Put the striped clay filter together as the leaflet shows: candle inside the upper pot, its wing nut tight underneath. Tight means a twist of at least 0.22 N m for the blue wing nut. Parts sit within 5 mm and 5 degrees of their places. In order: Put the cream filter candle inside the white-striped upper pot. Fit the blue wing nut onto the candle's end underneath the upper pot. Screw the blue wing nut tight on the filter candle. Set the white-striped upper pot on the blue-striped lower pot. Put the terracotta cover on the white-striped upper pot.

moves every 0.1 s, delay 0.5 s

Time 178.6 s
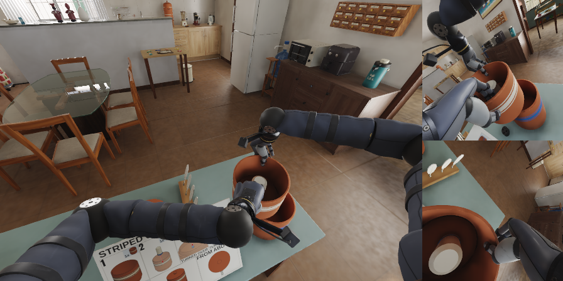C542 R550623357538589475468539587000t527544620i520559628m504545620r488546619l473548609e607557306 L534624315523595521465528410018t515469625i524435625m506437626r490460566l478461559e434597290 E488541

Lt500495500i500506500m500501500
Lt500500499i500505500m500501499
Lt501483494i498508497m499509495r500500498
Lt504468484i496515492m498517490r500500497l501500498
Lt506458476i495521489m498522487
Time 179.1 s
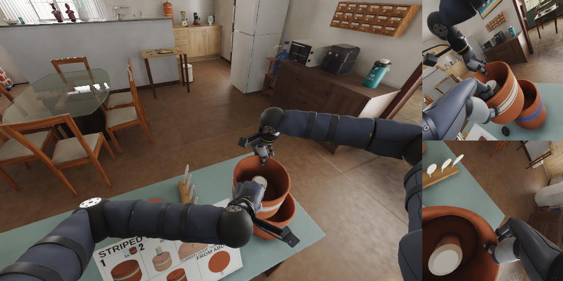C542 R550623357538589475468538587000t527544621i520559628m504545620r488546619l473548609e607557306 L534624315523595521465528410005t515463625i524442626m506445626r490460566l478461559e434597290 E488541

Lr500500497l501499497
Lr500500497
Lr500500497l501500498
Lr500500497l500500498
R499495499
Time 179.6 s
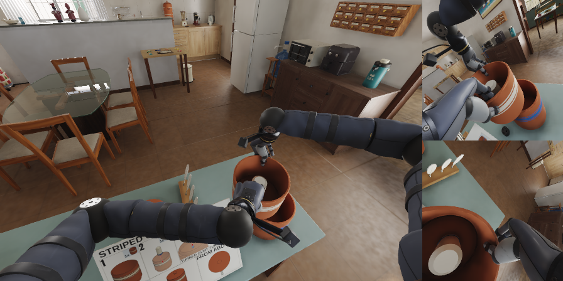C542 R550623357538589475468538587000t527544621i520559628m504545620r488546619l473548609e607557306 L534624315523595521465528410000t515461624i523445625m508447625r490460564l479461558e434597290 E488541

R500494500496499502500 L501495500499500501500t506461477r500500497l500500498
R502493502495500503500 L502491502497500502500
R505492503494500504500 L506488503497500502500r500499498l500499498
R509493503493500504500 L510488502497500502500
R513494501 L514490501497500501500
R517495499496500502500 L517494499498500501500r499499499l500499499
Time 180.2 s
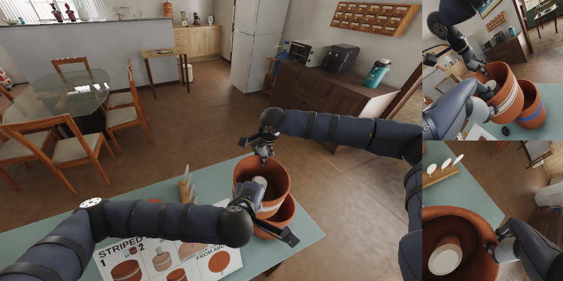C542 R550623357538589474468539586000t527544621i520560628m504545620r488546619l473548609e607557306 L534624315522595520465527410000t515460624i523445625m506447626r490460560l479460554e434597290 E488541

R518497497496500502500 L518496497499500501500
R518497497496500502500e513498486 L519497497e520495502
R518497498496500502500e513497486 L518497497499500500500r500499499e519495501
R517497498e512498487 L517497498e519496500
R516498498496500501500e511499488 L517497498499500500500
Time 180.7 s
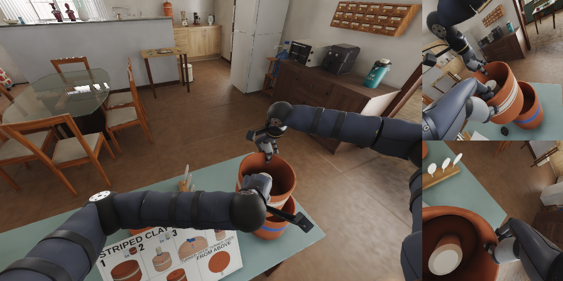C542 R556622358535588469467543584000t527544621i520560628m504545620r488546619l473548609e610557303 L540620316519597514464520409000t515460624i523445625m506447626r490459557l478459552e442593292 E488541

R513497498e509498490 L515498497
R507496498e506498493 L508497498500500500500
R501495499497500501500e504500495
Re503499497
L497498498
